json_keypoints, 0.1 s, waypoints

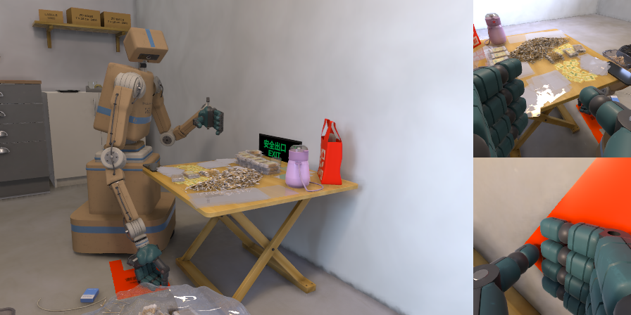R 276 -520 13, 39 -20 -90, -80 40 -44, 2, tips 0 -31 180, 43 -3 173, 14 -3 173, -14 -3 173, -43 -3 173. L 469 7 661, 9 -97 -24, -100 -9 0, 75, tips 0 52 180, 43 -49 184, 14 -49 184, -14 -49 184, -43 -49 184. Camera 591 -1979 883, 2 98 -20, 100 -1 1
{"right": {"points": [228.8, -495.7, 120.4, 285.1, -524.1, 17.7, 267.2, -515.1, 7.9], "thumb": [0.0, -31.5, 180.5], "index": [42.7, -3.4, 173.4], "middle": [14.2, -3.4, 173.4], "ring": [-14.2, -3.4, 173.4], "little": [-42.7, -3.4, 173.4]}, "left": {"points": [458.3, 122.6, 690.2, 421.7, 2.3, 661.3, 516.3, 11.0, 661.3], "thumb": [0.0, 51.9, 180.3], "index": [42.7, -48.9, 183.5], "middle": [14.2, -48.9, 183.5], "ring": [-14.2, -48.9, 183.5], "little": [-42.7, -48.9, 183.5]}}

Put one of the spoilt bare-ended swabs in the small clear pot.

{"right": {"points": [228.9, -496.1, 119.9, 284.6, -523.6, 16.6, 268.0, -515.6, 7.6], "thumb": [0.0, -16.7, 179.3], "index": [42.7, -2.4, 174.4], "middle": [14.2, -2.4, 174.4], "ring": [-14.2, -2.4, 174.4], "little": [-42.7, -2.4, 174.4]}, "left": {"points": [460.1, 122.7, 690.1, 422.0, 2.7, 661.9, 516.8, 10.2, 661.8], "thumb": [0.0, 51.4, 180.0], "index": [42.7, -49.7, 184.0], "middle": [14.2, -49.2, 183.7], "ring": [-14.2, -49.7, 184.0], "little": [-42.7, -48.7, 184.0]}}
